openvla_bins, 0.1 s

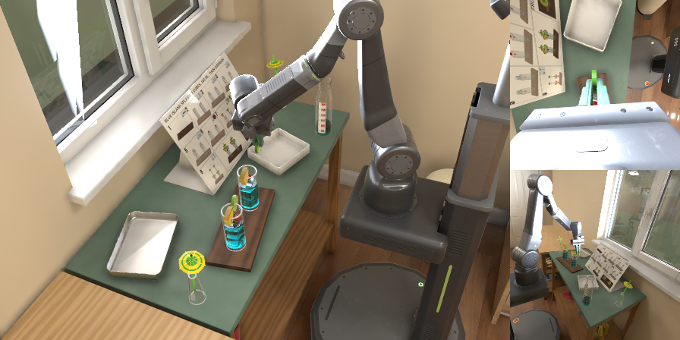R 9 -84 1603, 15 53 84, 94 18 -28, 7. Base. Camera 1220, -6 -74 -67

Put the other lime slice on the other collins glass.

122 132 119 127 124 124 10 128 128 128
